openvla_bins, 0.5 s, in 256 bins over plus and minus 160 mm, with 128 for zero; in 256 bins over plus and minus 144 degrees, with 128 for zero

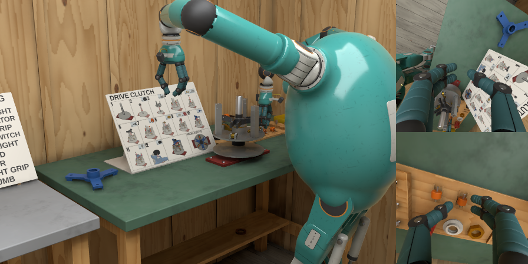R 300 -36 2204, 1 97 26, -49 23 -84, 32, tips 0 -25 146, 12 24 147, -12 24 147. L -84 -134 1597, 0 96 27, -88 -12 45, 19, tips 0 19 145, 12 -17 147, -12 -17 147. Base. Camera 604, -1 -96 -26

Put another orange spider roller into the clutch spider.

128 147 133 128 128 128 59 128 129 128 128 127 128 128 128 128 128 128 128 128 128 128 38 128 128 128 128 128 128 128 128 128 128 128 128
